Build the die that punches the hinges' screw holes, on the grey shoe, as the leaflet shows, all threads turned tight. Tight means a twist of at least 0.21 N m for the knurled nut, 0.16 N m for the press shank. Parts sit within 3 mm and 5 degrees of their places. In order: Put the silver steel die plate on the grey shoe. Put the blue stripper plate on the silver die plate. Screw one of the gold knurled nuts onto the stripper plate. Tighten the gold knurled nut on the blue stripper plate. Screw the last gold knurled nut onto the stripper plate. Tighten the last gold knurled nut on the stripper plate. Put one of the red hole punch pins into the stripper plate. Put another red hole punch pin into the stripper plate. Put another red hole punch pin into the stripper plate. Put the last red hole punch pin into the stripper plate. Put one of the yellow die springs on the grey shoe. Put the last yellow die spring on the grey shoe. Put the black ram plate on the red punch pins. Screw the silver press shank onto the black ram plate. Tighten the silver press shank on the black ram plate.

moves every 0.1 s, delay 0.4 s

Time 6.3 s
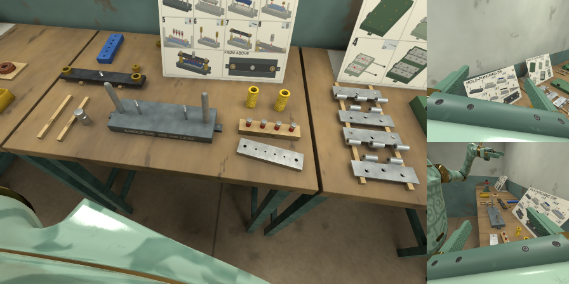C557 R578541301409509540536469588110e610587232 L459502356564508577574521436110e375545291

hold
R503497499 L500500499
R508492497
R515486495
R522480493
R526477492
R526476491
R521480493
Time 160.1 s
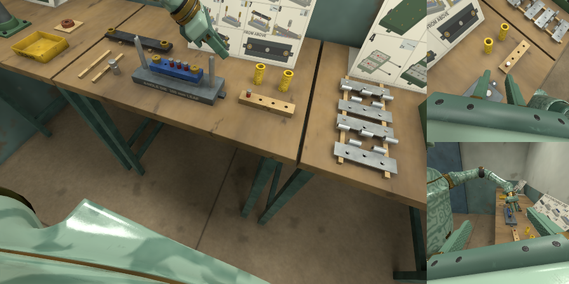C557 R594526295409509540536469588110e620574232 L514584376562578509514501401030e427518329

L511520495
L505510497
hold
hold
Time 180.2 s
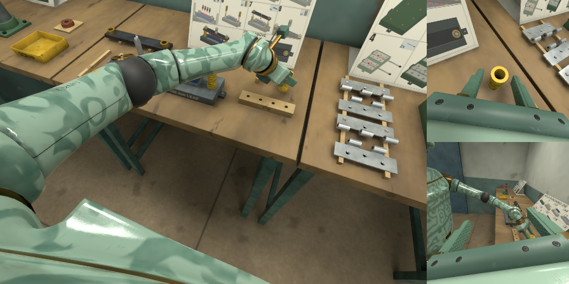C557 R594526295409509540536469588110e620574232 L561610384568564536547500412055e462564326

hold
hold
hold
L500490499
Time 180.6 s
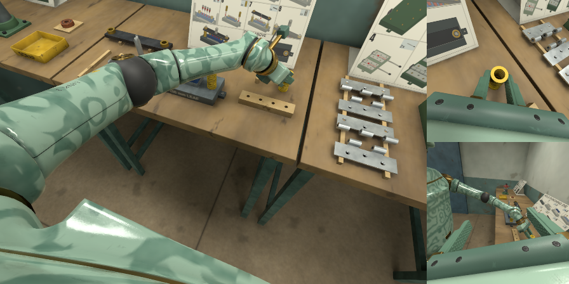C557 R594526295409509540536469588110e620574232 L561610384568564536547500412030e462564326

L500480499
L499473500
L498471500
L497470497
L494470493500501500500
L485471484500503500500
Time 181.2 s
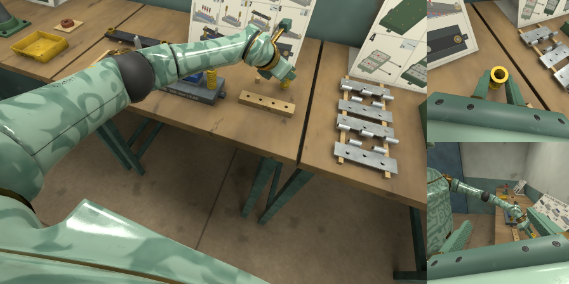C557 R594526295409509540536469588110e620574232 L561603384568564536547500412030e461560327

L475472474500504500500
L468473468500505500500
L466473465500507500500
L466473464499508500500
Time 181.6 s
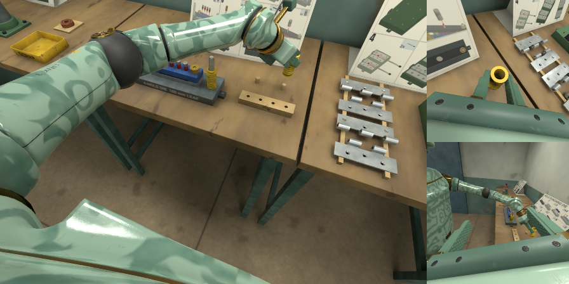C557 R594526295409509540536469588110e620574231 L557590380569564535545500411030e453554330

L466474464499507500500
L467475465500506500500
L469476467500506500500
L475481474499505500500
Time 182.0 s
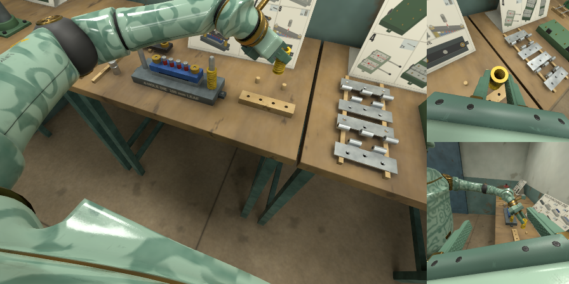C557 R594526295409509540536469588110e620574231 L545579368571564530538500408030e439551332

L483487482499503500500
L492494491
hold
L500499500
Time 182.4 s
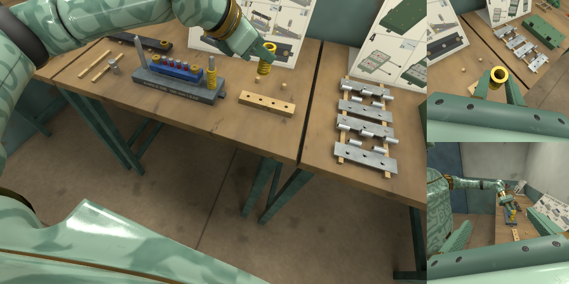C557 R594526295409509540536469588110e620574232 L530567353574563523529500404030e419545329

hold
hold
B500504499
B501511497
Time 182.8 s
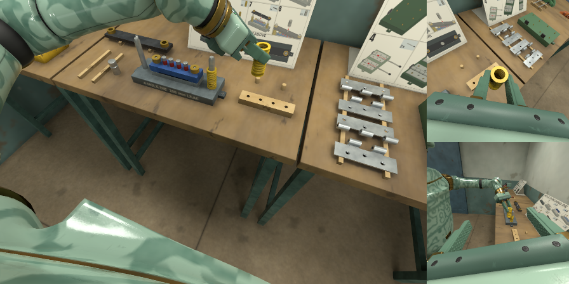C557 R594526295409509540536469588110e620574231 L528566350574564522529499404030e416544328

B502519494
B503526492
B503533491
B504539489
B505545487
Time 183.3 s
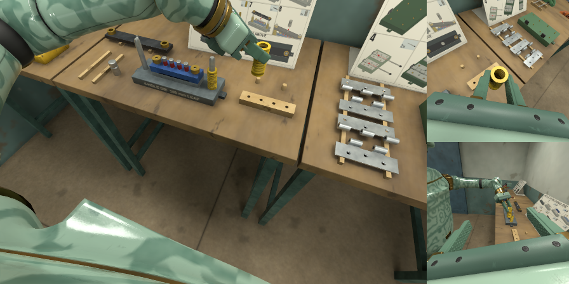C557 R594526295409509540536469588110e619574232 L528566350574564522529500404030e415544329

B505551485
B506556484
B507559483
B507562482
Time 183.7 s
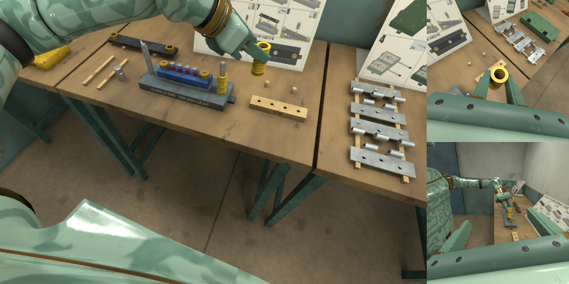C557 R594526295409509540536469588110e618574232 L528566350574564522529500404030e414544330

B507564481
B507566481
B507566481
B507566481
